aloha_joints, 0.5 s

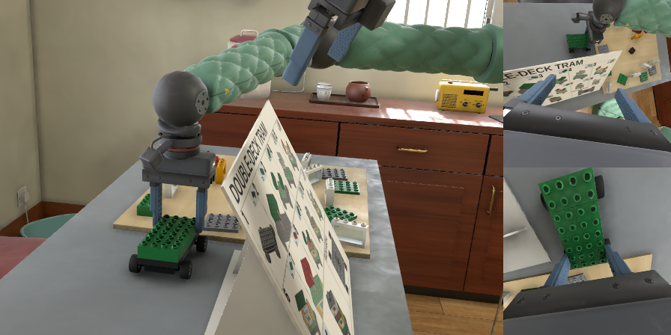R joints 93 7 -100 61 -83 83 -17, 949 111 51, 0 0 -100, 94 -33 0, 63. L joints 96 60 -72 103 105 -83 6, 789 306 349, 26 -43 -87, -67 -73 16, 110. Torso joints 603. Base. Camera 997 1032 440, -17 -94 -30, -99 16 5
[1.677, 1.040, -1.253, 1.794, 1.831, -1.444, 0.105, 1.00, 1.625, 0.116, -1.747, 1.060, -1.448, 1.441, -0.301, 0.57, 0.603, 0.000, 0.000, 0.000]

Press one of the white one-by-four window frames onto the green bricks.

[1.677, 1.041, -1.253, 1.795, 1.830, -1.443, 0.105, 1.00, 1.636, 0.121, -1.742, 1.068, -1.443, 1.453, -0.291, 0.70, 0.603, 0.000, 0.000, 0.000]
